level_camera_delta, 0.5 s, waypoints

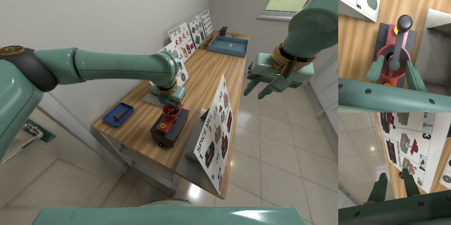R 276 237 286, 10 96 26, -93 0 38, 32. L 10 350 346, 14 95 28, 89 1 -46, 44. Base. Head 0 49. Camera 1407, 0 76 65, 100 0 0

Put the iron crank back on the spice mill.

R500500500 L445455512499498500500 B500500500 E501500
